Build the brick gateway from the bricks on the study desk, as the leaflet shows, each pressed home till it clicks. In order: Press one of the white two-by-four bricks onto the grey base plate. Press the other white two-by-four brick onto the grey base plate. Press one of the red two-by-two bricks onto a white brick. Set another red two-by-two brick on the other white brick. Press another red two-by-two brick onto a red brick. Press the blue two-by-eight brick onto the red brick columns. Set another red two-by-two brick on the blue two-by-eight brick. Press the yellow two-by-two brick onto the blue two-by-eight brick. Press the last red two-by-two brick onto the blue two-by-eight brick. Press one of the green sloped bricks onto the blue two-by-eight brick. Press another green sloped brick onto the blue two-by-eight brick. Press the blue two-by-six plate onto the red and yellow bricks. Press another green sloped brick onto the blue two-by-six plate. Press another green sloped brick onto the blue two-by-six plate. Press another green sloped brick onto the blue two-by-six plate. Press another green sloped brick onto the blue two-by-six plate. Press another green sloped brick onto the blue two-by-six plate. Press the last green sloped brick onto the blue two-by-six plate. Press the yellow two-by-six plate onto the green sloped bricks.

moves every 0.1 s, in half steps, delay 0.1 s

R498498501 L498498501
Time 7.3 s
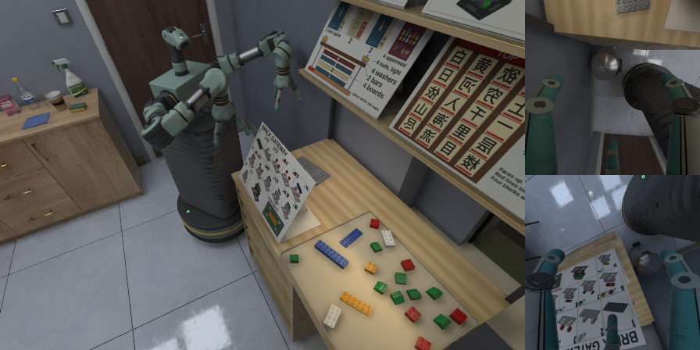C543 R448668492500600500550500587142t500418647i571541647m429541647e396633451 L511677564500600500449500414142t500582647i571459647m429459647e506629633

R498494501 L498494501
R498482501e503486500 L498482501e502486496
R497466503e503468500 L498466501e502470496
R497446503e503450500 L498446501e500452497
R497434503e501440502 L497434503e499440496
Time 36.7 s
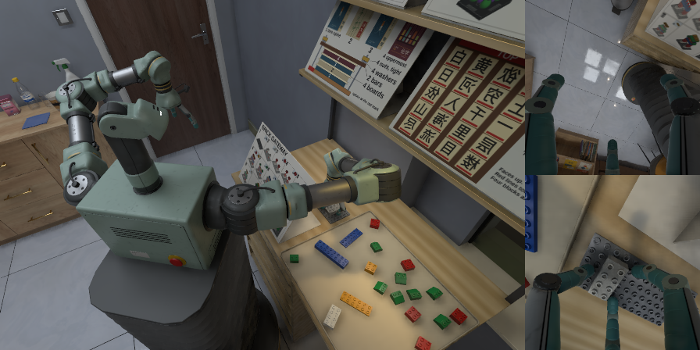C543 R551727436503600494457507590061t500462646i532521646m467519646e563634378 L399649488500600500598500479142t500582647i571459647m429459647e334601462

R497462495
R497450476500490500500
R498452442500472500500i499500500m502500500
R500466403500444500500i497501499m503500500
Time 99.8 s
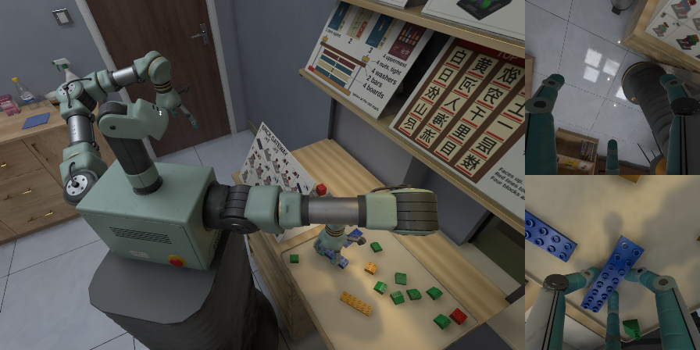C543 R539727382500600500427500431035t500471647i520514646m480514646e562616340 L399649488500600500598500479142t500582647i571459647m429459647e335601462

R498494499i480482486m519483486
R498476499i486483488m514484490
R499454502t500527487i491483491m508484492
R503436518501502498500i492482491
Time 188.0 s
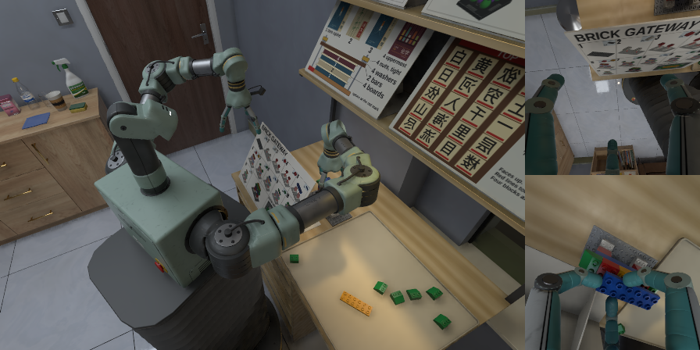C543 R546703447500600499541499409033t500476631i522512632m478511633e548633376 L466650481500600500575500434142t500582647i571459647m429459647e397601489

Rm507498496
R498502499
R497498497500500500500
R497498497
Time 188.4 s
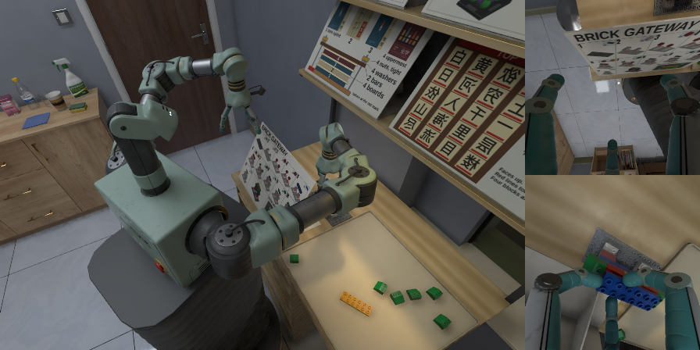C543 R545705448500600500542500409033t500476631i522512632m478511632e547635378 L466649481500600500575500434142t500582647i571459647m429459647e397601489

hold
R498498499496500499500
R498500499491498496500
R498500499489498496500
R499502497
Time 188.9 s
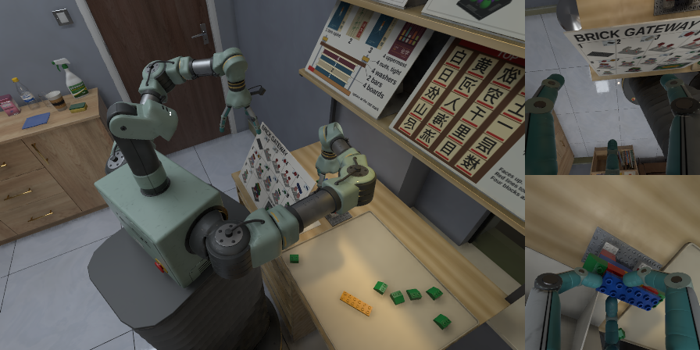C543 R545705448501600498543498410033t500476631i522512632m478511632e546635379 L466649481500600500575500434142t500582647i571459647m429459647e397601489

hold
R499502497
R499502497t500501500
R499502497
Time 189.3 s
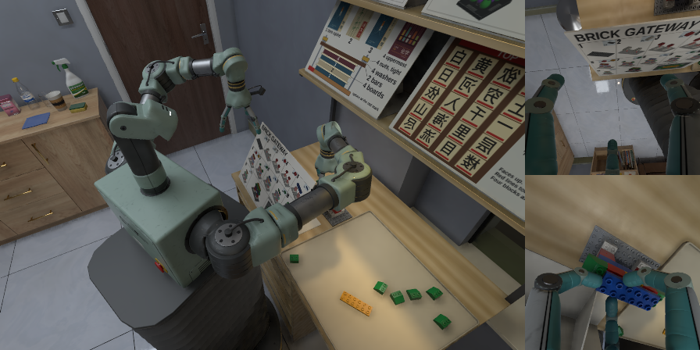C543 R545706448502600494543494410033t500476631i522512632m478511632e545635382 L466649481500600500575500434142t500582647i571459647m429459647e397601489

R499502497
Rm508499496
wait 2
R499496497
R500492496
hold
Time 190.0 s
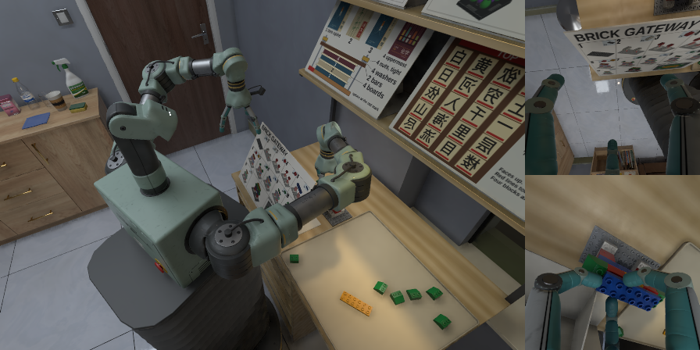C543 R545706448502600494543494410033t500476632i522512632m478511632e544635382 L466649481500600500575500434142t500582647i571459647m429459647e397601489

R501492496500498500500i492499496
R500496496
R500500496
hold
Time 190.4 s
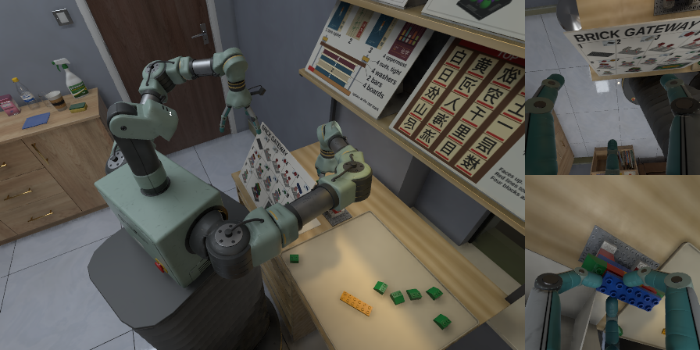C543 R545706448502600494544494410033t500476632i522512632m478512632e545634382 L466649481500600500575500434142t500582647i571459647m429459647e397601489

R499502497
R501502498
R499502497
hold
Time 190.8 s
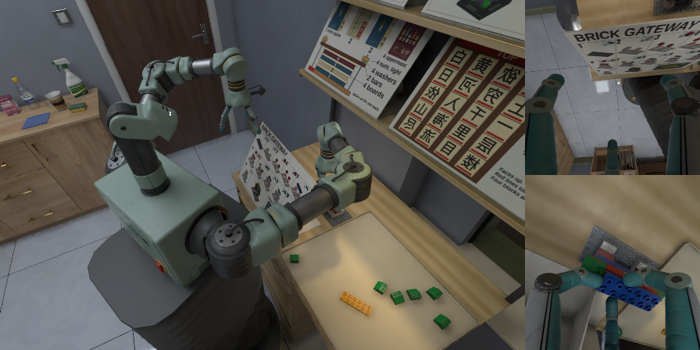C543 R545706448502600494544494410033t500476632i522512632m478512632e545635382 L466649481500600500575500434142t500582647i571459647m429459647e397601489

R499500497
hold
hold
Rm508499497
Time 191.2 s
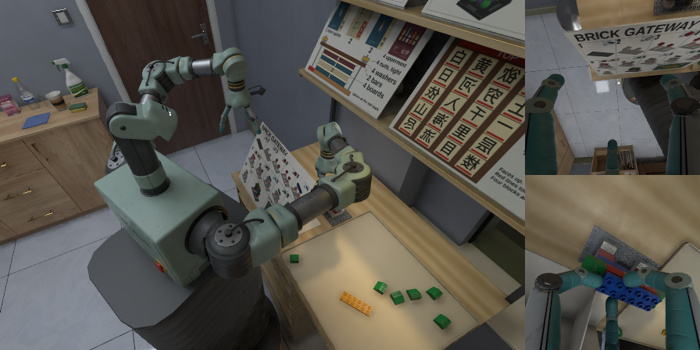C543 R545707448502600494544494410033t500476632i522512632m478512632e545635382 L466649481500600500575500434142t500582647i571459647m429459647e397601489

R499498497
R499494497
hold
R498492499
R498494499500502500500
Rm509498496
R499498497
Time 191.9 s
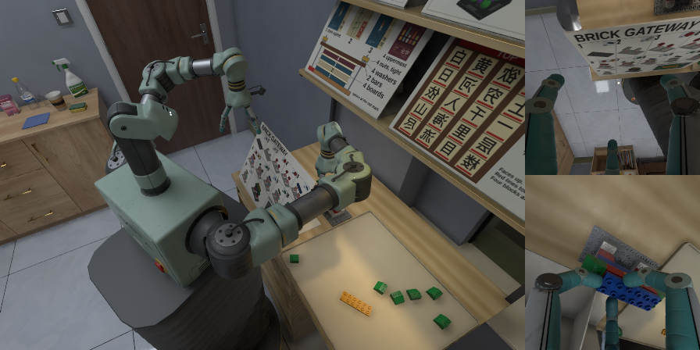C543 R545706448502600494544494410033t500476632i522512632m478512632e545635382 L466650481500600500575500434142t500582647i571459647m429459647e397601489

R499500497
R499502497
R499502497m508499496
R499502497
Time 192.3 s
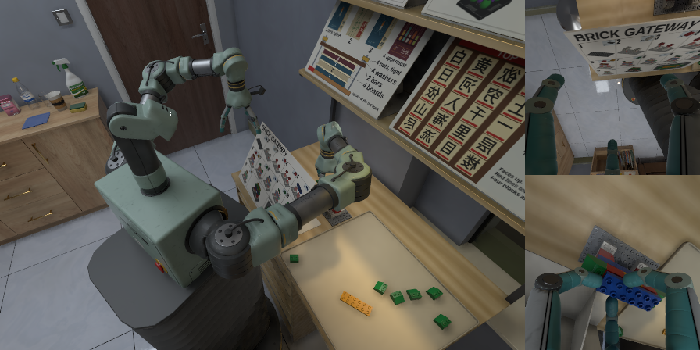C543 R545707448502600494543494410033t500476632i522512632m478512632e544635382 L466649481500600500575500434142t500582647i571459647m429459647e397601489

hold
R499502497
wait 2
R499500497i496500498m504499498
R499498497t500500501i499500500m501500500
Rt500498500i501501500m499501500
R499496497t500497500i503501500m497502500
R499486497t500495500i504502500m496502500
R499474497
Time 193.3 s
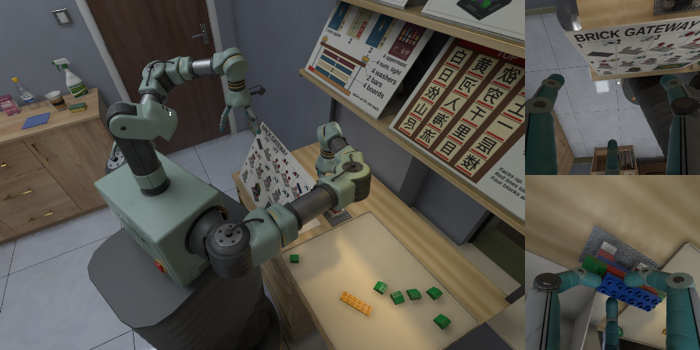C543 R545707448502600494543494410037t500474631i524513632m476513632e544635382 L466650481500600500575500434142t500582647i571459647m429459647e397601489

R499474497t500496500m498501500
Rt500497500i501501500m499501500
Rt500498501
hold
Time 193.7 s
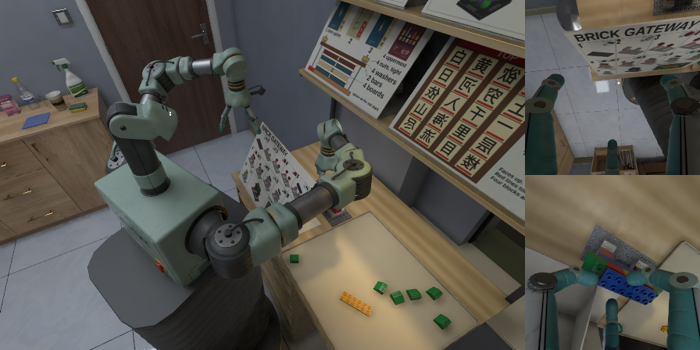C543 R545704448502600494543494410044t500470632i526515632m473514632e545633382 L466649481500600500575500434142t500582647i571459647m429459647e397601489

Ri501501501
Rm500501500
R502496490502500501500t500504500i496498500m504498500
R507496477506500502500
R514498463509500504500m504498500
R517498455509500504500t500505500i496498500m504498500
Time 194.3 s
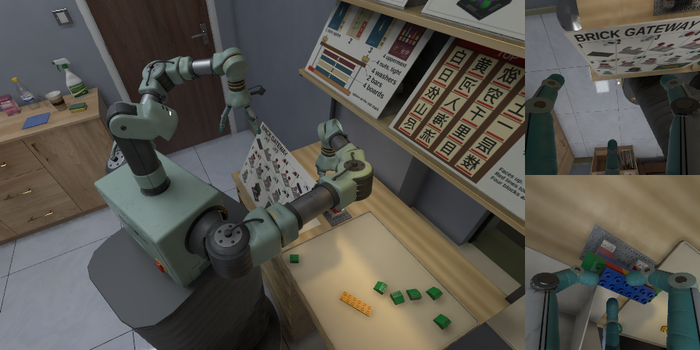C543 R546703448502600495543495410040t500472632i524514632m476514632e546633380 L466649481500600500575500434142t500582647i571459647m429459647e397601489

R515498461509500504500i496498500m504498500
R510498474t500504500i496498500m504498500
Rt500503500i496498500m504498500
R500498496t500503500i496498500m504498500
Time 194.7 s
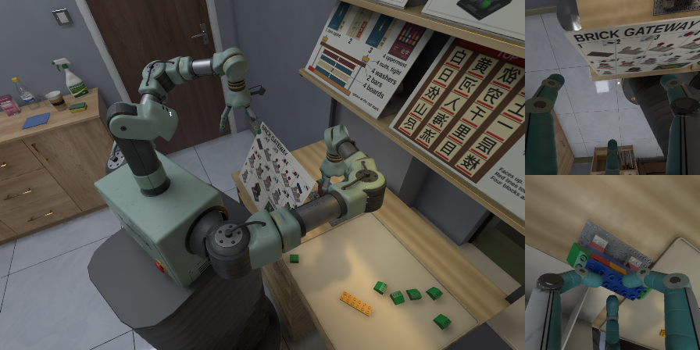C543 R548703442500600500543500410030t500477632i520512632m480511632e550634372 L466649481500600500575500434142t500582647i571459647m429459647e397601490

Rt500503500i496498500m504498500
Rt500504500i496497500m504498500
Rt500504500i496497500m504498500
Rt500504500i496497500m504498500
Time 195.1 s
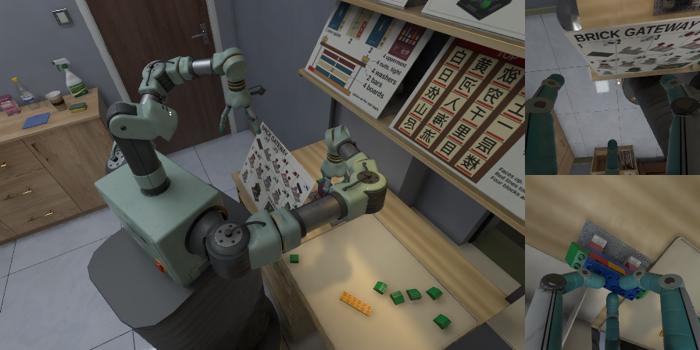C543 R549704442500600500543500410021t500481633i515509632m485509632e551634371 L466649481500600500575500434142t500582647i571459647m429459647e397601489

Rt500504500i496498500m504497500
Rt500504500i496498500m504497500
R498500499t500504500i496498500m504497500
R499504497t500505500i496498500m504498500
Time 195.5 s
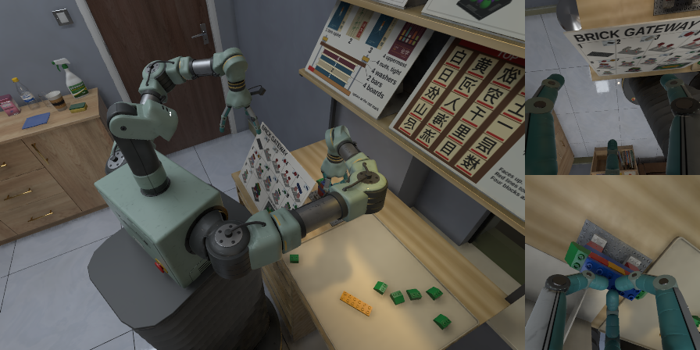C543 R549704441500600500543500410010t500486633i511506632m489506632e551634371 L466649481500600500575500434142t500582647i571459647m429459647e397601489

R499514497t500505500i496498500m504498500
R499522497t500505500i496498500m504498500
R499528497t500505500i496498500m504498500
R497534497t500505500
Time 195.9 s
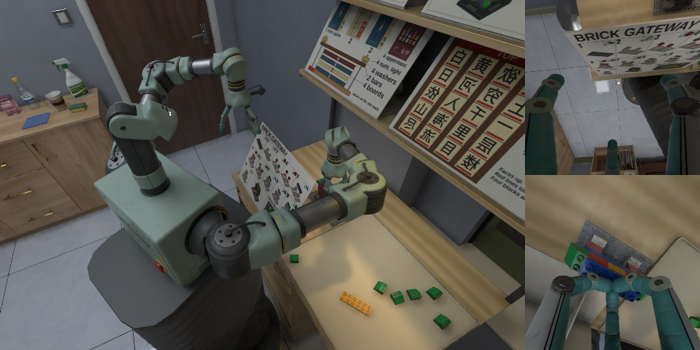C543 R549704442500600501543501410000t500491632i507504632m493504632e550634371 L466649481500600500575500434142t500582647i571459647m429459647e397601489

R497542497t500507495i490494493m510495493
R498550495t500513489i481488483m519489483
R498548495t500518483i475485473m525486473
Rt500517485i477486476m524486476
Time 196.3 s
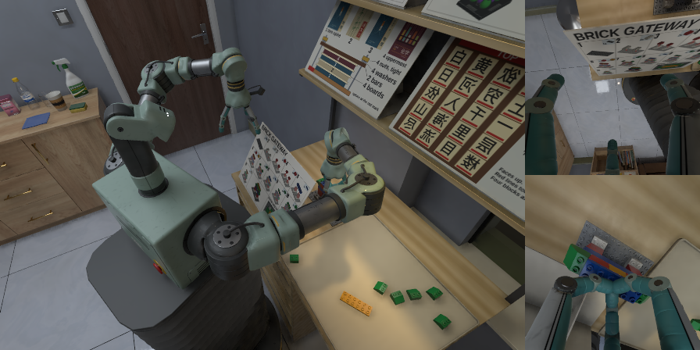C543 R548706442500600501543501410000t500494630i505504630m494503630e550636372 L465649480500600500575500434142t500582647i571459647m429459647e397601489

R500542494t500517486i477486477
Rm524486477
hold
hold
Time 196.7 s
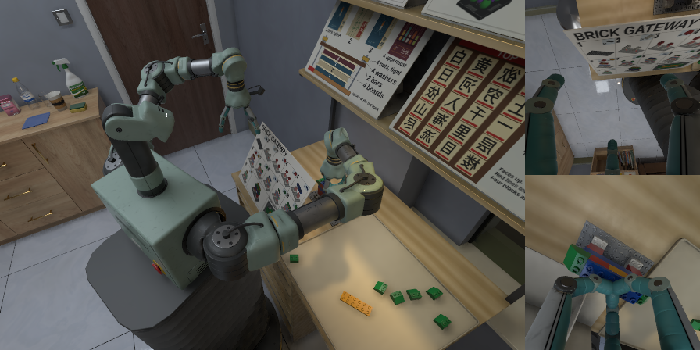C543 R548706442500600501543501410000t500495630i505504630m494503630e550636372 L465649480500600500575500434142t500582647i571459647m429459647e397601490

R502500501500500500500t500515488i479487480m522487480
Rt500508494i487491490m514492490
R502502501t500500501i498498500m503499500
R501502498t500497502i503501502m498501502
hold
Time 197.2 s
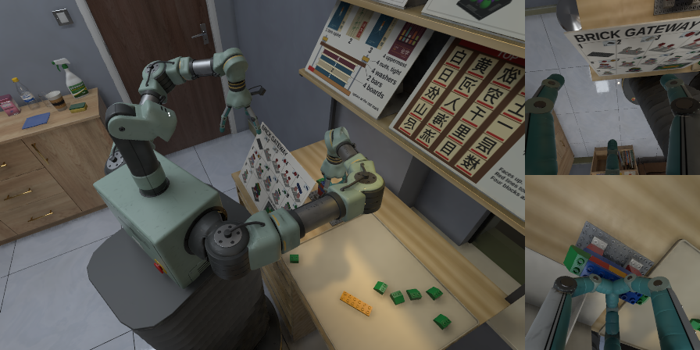C543 R549706443500600501543501410000t500494631i505504630m494503631e550635372 L466650481500600499575500434142t500582647i571459647m429459647e397601489

R498502495t500493502i506503502m495504502
R497498492t500487501i509505501m491506501
R497492486497500501500i510505501
R502484473t500490501i509505501m492505501
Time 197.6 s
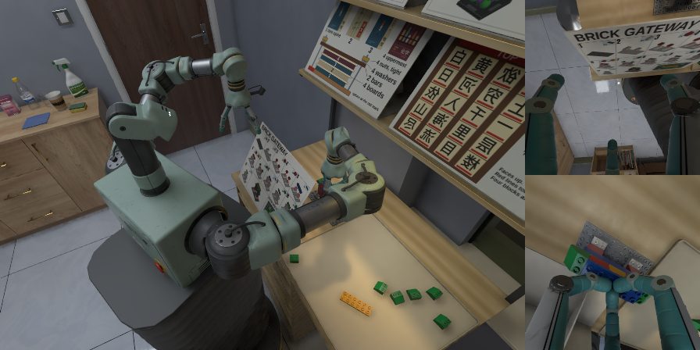C543 R549705442500600501543501410007t500487632i510506631m491505631e550635372 L466649481500600500575500434142t500582647i571459647m429459647e397601489

R508478456499504502500t500497500i505503501m494503501
R521482423500510500500t500502500i500500501m499501501
R533494393500516500500m501499500
R546508365500524500500i498499500m502499500
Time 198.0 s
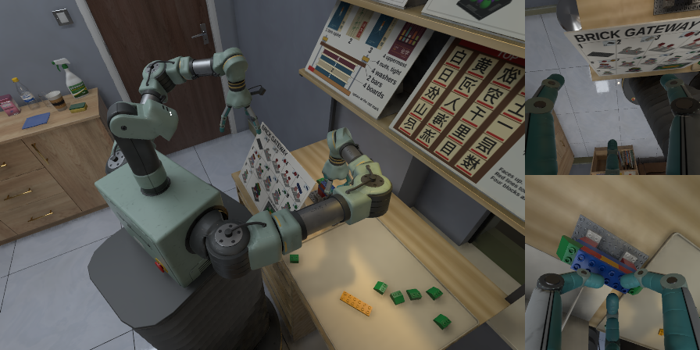C543 R550703437500600500541500409025t500479632i518510633m483510632e553633366 L466649481500600500575500434142t500582647i571459647m429459647e397601489

R551520352500530500500
R551528346500536500500
R550532343500540500500
R549532345499542502500
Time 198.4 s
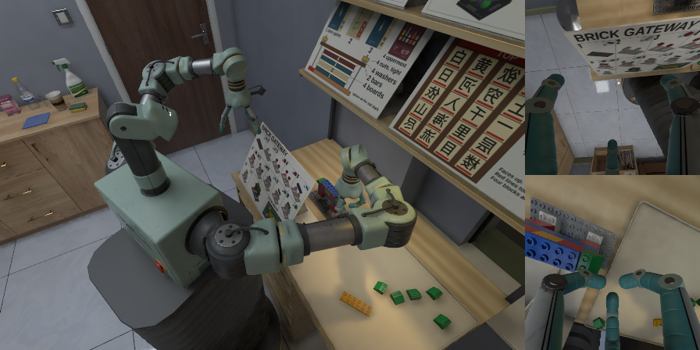C543 R558706414500600501527501404021t500482632i516509633m484509632e558634344 L466649481500600500575500434142t500582647i571459647m429459647e397601489

R549532345499542502500
R551532346498542499500
R552532344498542499500
R552532344498542499500
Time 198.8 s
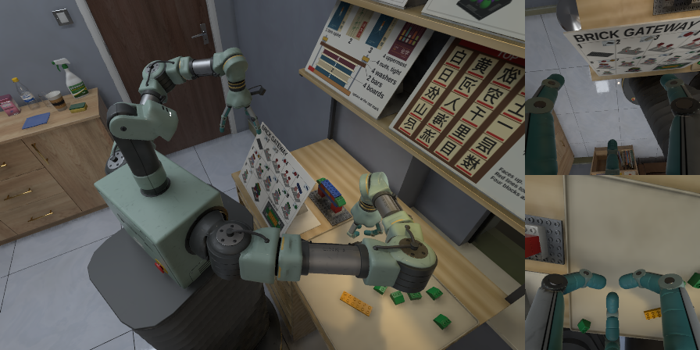C543 R567712389500600501504501400021t500482632i516509633m484509632e558637320 L466649481500600500575500434142t500582647i571459647m429459647e397601489

R549532345500540500500
R548530349500536500500
R547528357500530500500
R541526372500524500500
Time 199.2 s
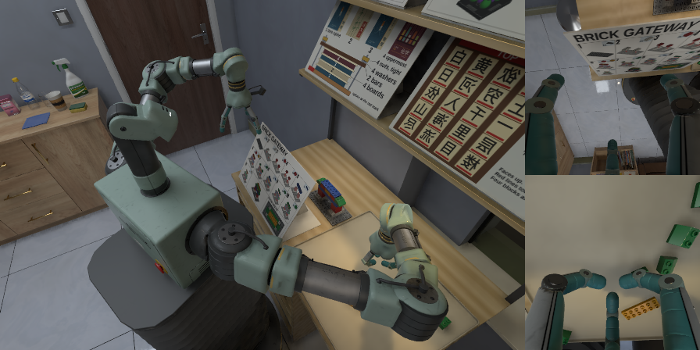C543 R575717364500600501481501402021t500482632i516509633m484509632e553638300 L466649480500600500575500434142t500582647i571459647m429459647e397601490

R533524393498518499500
R523528425498512499500
R513530456
R503524480
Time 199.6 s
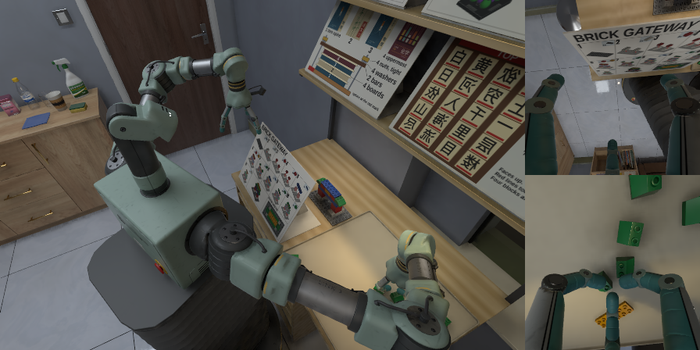C543 R582722346500600500470500405021t500482632i516509633m484509632e548637289 L466649480500600500575500434142t500582647i571459647m429459647e397601490

hold
hold
hold
hold
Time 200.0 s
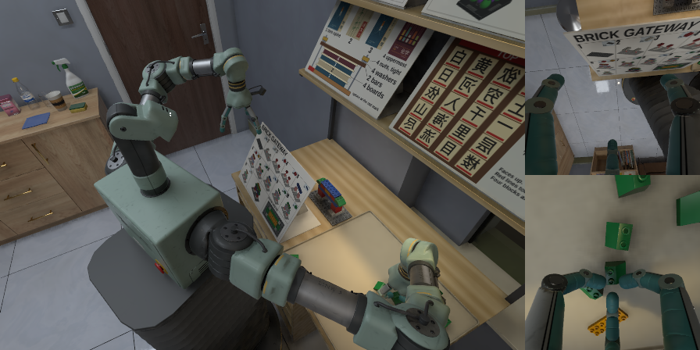C543 R582726343500600500469500405021t500482632i516509633m484509632e548638288 L466649481500600500575500434142t500582647i571459647m429459647e397601490

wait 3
R497496501
hold
hold
R497504503
R498510506501502498500
R496512505
hold
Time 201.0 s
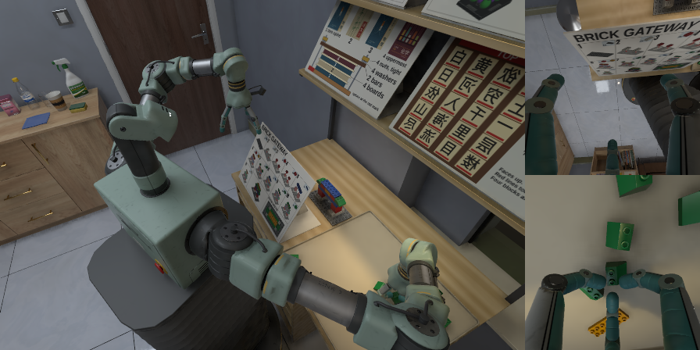C543 R582726344500600500469500405021t500482632i516509633m484509632e548638289 L466649481500600500575500434142t500582647i571459647m429459647e397601489

R497500501
hold
hold
R499496497
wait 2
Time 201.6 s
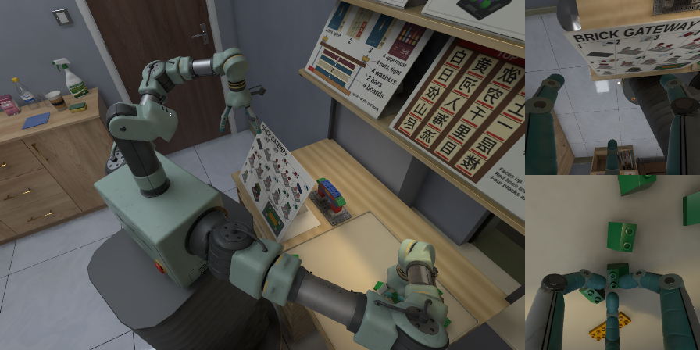C543 R582728344500600500468500405021t500482632i516509633m484509632e548638289 L466649481500600500575500434142t500582647i571459647m429459647e397601490

hold
hold
R498496499500498500500
R499496497
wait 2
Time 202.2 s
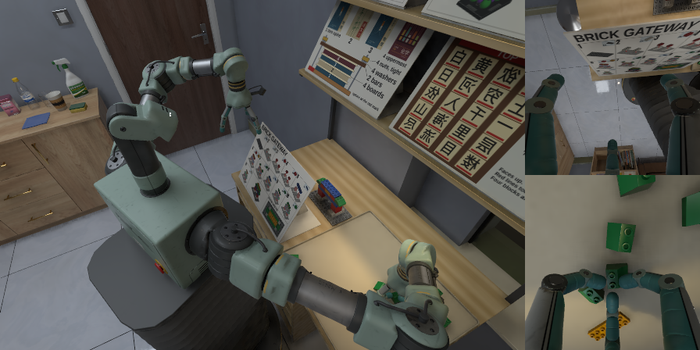C543 R583727344500600500469500405021t500482632i516509633m484509632e548638289 L466649481500600500575500434142t500582647i571459647m429459647e397601490

hold
Rt500503500i496498500m503498500
Rt500504500m504498500
Rt500504500i495497500m504498500
